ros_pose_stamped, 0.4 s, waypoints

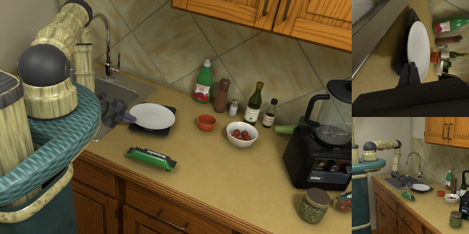R 491 20 50, 68 -45 -57, 48 -31 82, 4. Camera -447 -562 872, 75 31 -58, 44 -89 9
pose: {position: {x: 0.4911, y: 0.0195, z: 0.0496}, orientation: {x: 0.779, y: 0.422, z: 0.217, w: 0.409}}
gripper: {position: 0.0036}

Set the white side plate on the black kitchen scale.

pose: {position: {x: 0.4914, y: 0.0195, z: 0.0490}, orientation: {x: 0.782, y: 0.420, z: 0.215, w: 0.407}}
gripper: {position: 0.0000}
